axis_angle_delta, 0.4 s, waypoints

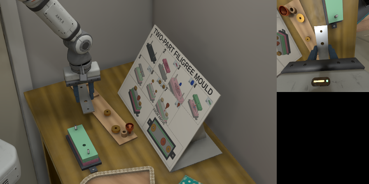R 459 -125 94, 1 -1 -100, -74 67 -1, 36. Base. Camera -438 -882 1093, 65 40 -65, 52 -86 0

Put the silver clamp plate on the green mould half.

position: -9.2 -5.8 0.0; rotation: -0.10 0.00 0.99 6.9; gripper: 0.1
